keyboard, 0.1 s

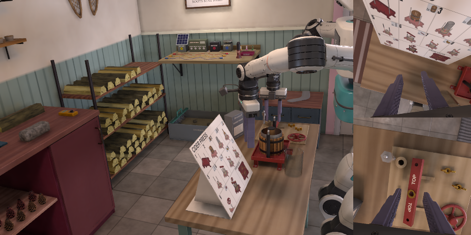R 440 719 1700, 0 100 0, 92 0 -40, 50. L 209 559 1132, 0 100 0, -2 0 100, 41. Base. Camera 1445, -3 36 93, 100 9 0

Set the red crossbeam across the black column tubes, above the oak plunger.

R> a1 f2 k1 l2 x15
